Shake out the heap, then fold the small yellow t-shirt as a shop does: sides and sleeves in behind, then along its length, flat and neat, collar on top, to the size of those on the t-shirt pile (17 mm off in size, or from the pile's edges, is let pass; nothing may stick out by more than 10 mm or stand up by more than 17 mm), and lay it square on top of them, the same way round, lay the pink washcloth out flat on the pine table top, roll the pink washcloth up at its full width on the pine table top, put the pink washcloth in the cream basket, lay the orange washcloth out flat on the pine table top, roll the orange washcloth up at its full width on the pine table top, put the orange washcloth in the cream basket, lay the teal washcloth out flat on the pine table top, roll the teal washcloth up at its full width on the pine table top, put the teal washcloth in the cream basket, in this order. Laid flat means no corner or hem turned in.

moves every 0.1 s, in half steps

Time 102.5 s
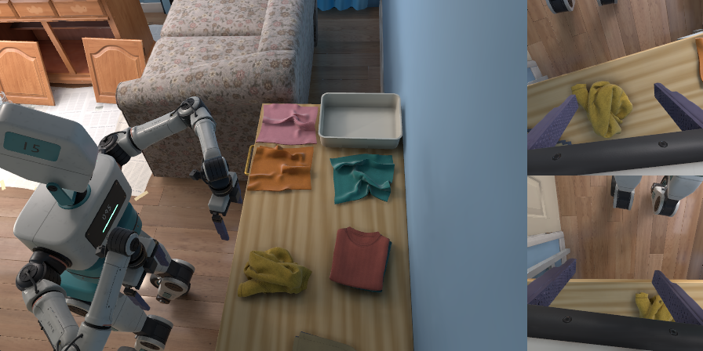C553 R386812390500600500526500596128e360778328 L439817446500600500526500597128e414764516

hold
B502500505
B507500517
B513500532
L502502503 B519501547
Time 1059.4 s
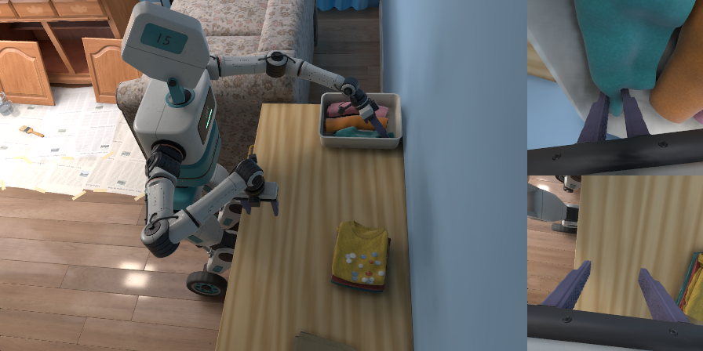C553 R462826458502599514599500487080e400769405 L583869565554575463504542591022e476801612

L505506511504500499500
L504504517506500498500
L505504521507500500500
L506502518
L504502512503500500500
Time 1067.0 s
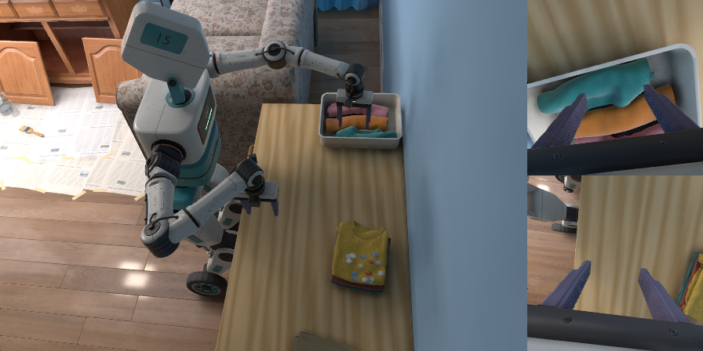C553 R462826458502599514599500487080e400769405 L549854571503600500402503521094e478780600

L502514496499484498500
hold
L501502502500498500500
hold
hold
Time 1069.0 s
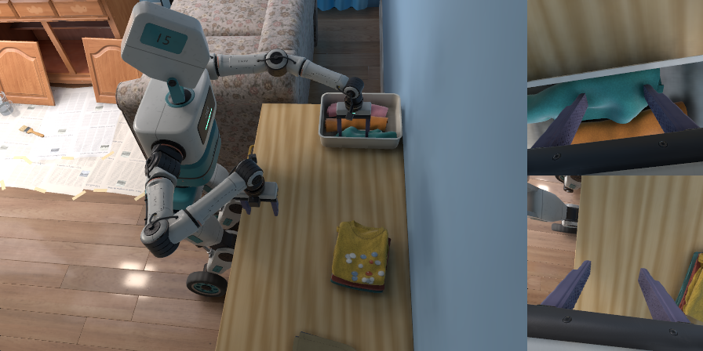C553 R462826458502599514599500487080e400769405 L550869571503600500401503514094e479788599

L497504500500500500515
L493504500
L491504501
L491504501
hold
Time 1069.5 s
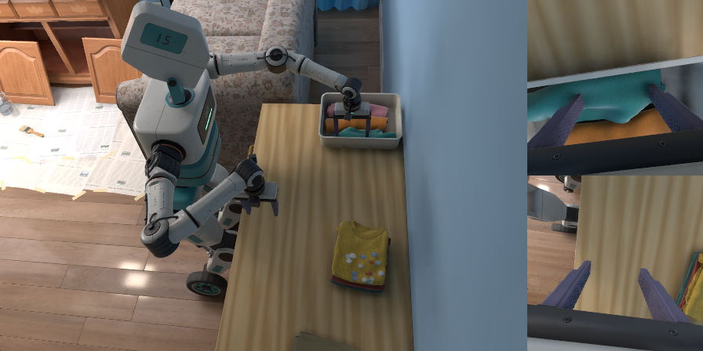C553 R462826458502599514599500487080e400769405 L548869571503600500401503514109e479787602

L498504501
hold
hold
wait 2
L494506502500500500515
L491506501
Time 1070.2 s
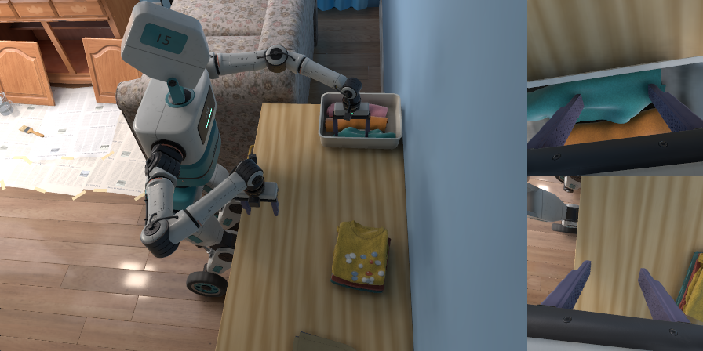C553 R462826458502599514599500487080e400769405 L547869571503600500401503514109e479787602

L490504503
L491504504500498500500
L494504502
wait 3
L498504501
hold
hold
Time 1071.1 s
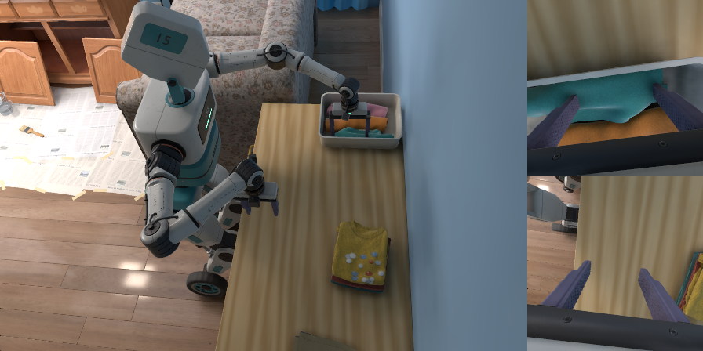C553 R462826458502599514599500487080e400769405 L546869571504600499401504513123e478785605

L498496501
L498486501
L501472502
L501460502
L500452500499502498500
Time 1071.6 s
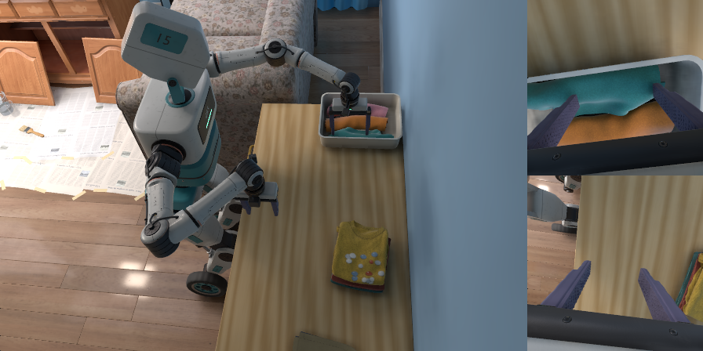C553 R462826458502599514599500487080e400769405 L546862572504600499401504513124e478782606

L498450501
L501448504
L497448507
L499448508497500500500
L497450510
